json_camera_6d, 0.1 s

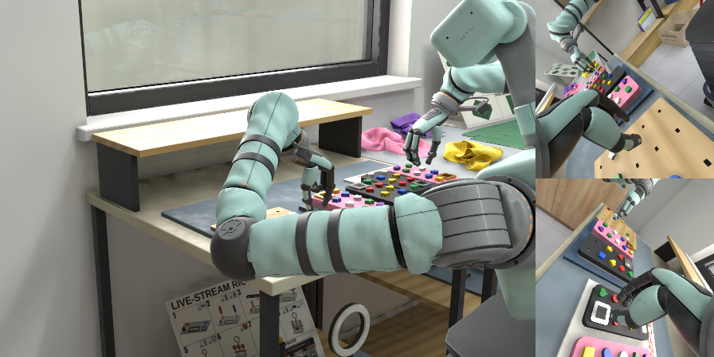R 340 -40 1544, -2 96 27, -95 7 -32, 15, tips 12 25 104, 18 53 105, 3 53 106. L 92 46 1295, 1 95 30, -75 21 -62, 14, tips 13 -20 105, 13 -58 105, 6 -36 62. Base. Camera 479, 0 -96 -28
{"right": {"position": [0.340, -0.040, 1.544], "rotation": [0.324, 0.265, -0.908, -0.946, 0.072, -0.317], "gripper": 0.015, "thumb": [0.012, 0.025, 0.104], "index": [0.018, 0.053, 0.105], "middle": [0.003, 0.053, 0.106]}, "left": {"position": [0.092, 0.046, 1.295], "rotation": [0.658, 0.218, -0.721, -0.753, 0.207, -0.624], "gripper": 0.014, "thumb": [0.013, -0.020, 0.105], "index": [0.013, -0.058, 0.105], "middle": [0.006, -0.036, 0.062]}, "base": [0.000, 0.000, 0.000]}

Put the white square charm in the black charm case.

{"right": {"position": [0.340, -0.040, 1.544], "rotation": [0.324, 0.265, -0.908, -0.946, 0.073, -0.316], "gripper": 0.016, "thumb": [0.012, 0.025, 0.104], "index": [0.018, 0.053, 0.105], "middle": [0.003, 0.053, 0.105]}, "left": {"position": [0.051, 0.057, 1.263], "rotation": [0.653, 0.212, -0.727, -0.757, 0.199, -0.623], "gripper": 0.014, "thumb": [0.013, -0.020, 0.105], "index": [0.013, -0.058, 0.105], "middle": [0.006, -0.037, 0.062]}, "base": [0.000, 0.000, 0.000]}
